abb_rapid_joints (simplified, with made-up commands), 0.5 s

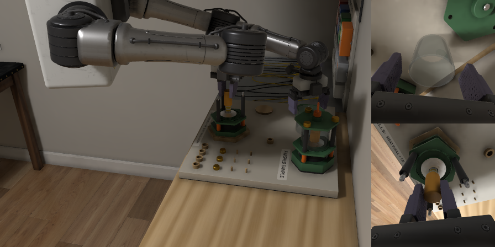R joints 84 4 -103 101 82 -79 34, 395 84 174, -1 -1 -100, 91 -43 -1, 25. L joints 68 12 -77 54 68 -83 -33, 652 93 109, 0 -1 -100, 96 29 0, 94. Torso joints 533. Base. Camera 339 -1117 728, -6 87 -48, 100 4 -6
T_ROB_R: MoveAbsJ [84.3,4.5,-102.6,101.5,82.4,-78.9,33.5], v10, fine, tool0;
T_ROB_R: g_MoveTo 25.3;
T_ROB_L: MoveAbsJ [68.2,12.0,-77.2,54.0,68.3,-83.5,-32.7], v10, fine, tool0;
T_ROB_L: g_MoveTo 94.0;
Set_torso [533.0];
Set_base [0.0,0.0,0.0];

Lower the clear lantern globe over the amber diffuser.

T_ROB_R: MoveAbsJ [82.7,3.9,-105.3,100.0,80.4,-76.3,33.4], v60, fine, tool0;
T_ROB_R: g_MoveTo 21.5;
T_ROB_L: MoveAbsJ [67.4,11.2,-77.4,52.2,67.7,-82.3,-33.5], v30, fine, tool0;
T_ROB_L: g_MoveTo 71.0;
Set_base [0.0,-0.1,0.0];
